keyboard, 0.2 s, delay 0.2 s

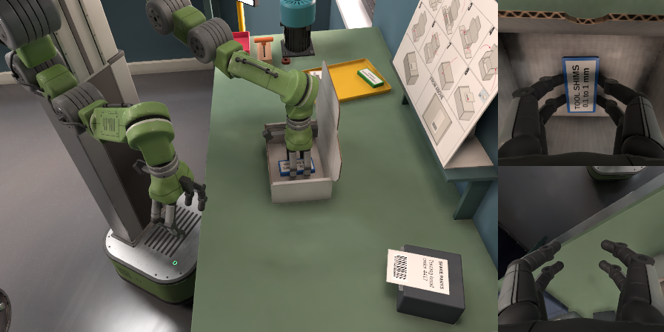R -196 692 526, 6 100 -4, 48 0 88, 60, tips 18 -38 147, 18 38 146, -18 38 147, -18 -38 147. L 73 795 761, 0 100 0, -4 0 100, 45, tips 19 30 146, 18 -31 146, -18 -29 146, -18 31 146. Base. Camera 1633, -6 72 69, 100 8 0

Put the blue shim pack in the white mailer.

R> x1 L> z9 thumb 0 4 0 index 0 -5 0 middle 0 -5 0 ring 0 5 0
